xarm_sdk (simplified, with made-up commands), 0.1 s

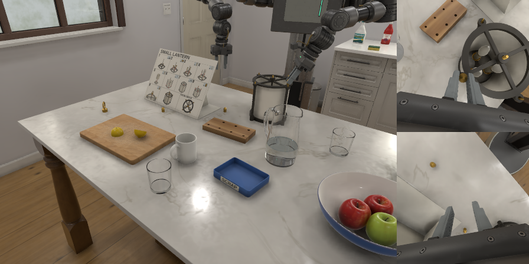R 439 -362 180, -1 1 -100, -63 77 1, 38. L 633 43 218, 14 -46 -88, -95 -30 0, 16. Base. Camera 1889 206 622, -79 -38 -48, -44 90 0
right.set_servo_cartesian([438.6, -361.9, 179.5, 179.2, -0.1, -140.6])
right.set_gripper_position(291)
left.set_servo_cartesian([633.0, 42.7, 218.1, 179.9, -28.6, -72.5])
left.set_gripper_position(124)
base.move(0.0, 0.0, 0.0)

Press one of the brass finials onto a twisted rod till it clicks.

right.set_servo_cartesian([438.4, -361.8, 179.7, 179.2, -0.1, -140.6])
left.set_servo_cartesian([633.0, 42.1, 212.9, 179.9, -28.7, -72.5])
left.set_gripper_position(0)
base.move(0.1, 0.0, 0.0)
